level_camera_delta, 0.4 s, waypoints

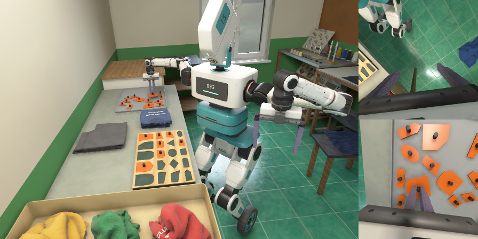R -253 704 1860, 0 100 0, -100 0 -7, 13. L 332 514 735, 0 100 0, 92 0 -40, 128. Base. Camera 1529, -2 46 89, 100 4 0

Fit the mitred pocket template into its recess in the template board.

R488445424500499500494 L500501500500500500500 B500500500
